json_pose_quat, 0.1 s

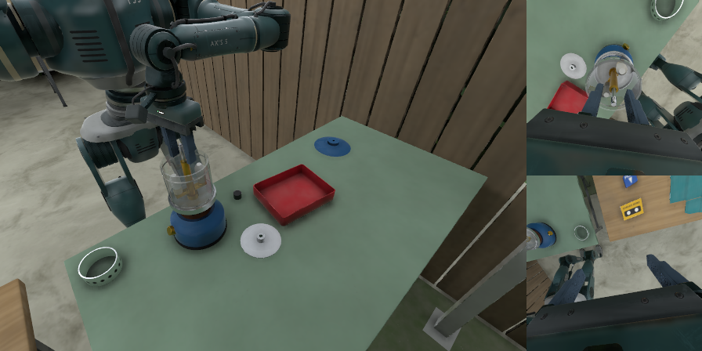R 322 -446 453, 0 0 -100, 0 -100 0, 110. L 407 -17 251, 0 0 -100, -95 -31 0, 39. Base. Camera 858 -179 570, -58 50 -65, 65 76 0
{"right": {"position": [0.322, -0.446, 0.453], "rotation": [0.000, 1.000, 0.000, 0.000], "gripper": 0.110}, "left": {"position": [0.407, -0.017, 0.251], "rotation": [0.001, 0.809, -0.588, -0.001], "gripper": 0.039}, "base": [0.000, 0.000, 0.000]}

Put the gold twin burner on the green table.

{"right": {"position": [0.323, -0.446, 0.453]}, "left": {"position": [0.407, -0.017, 0.222], "rotation": [0.000, 0.819, -0.574, 0.000]}}
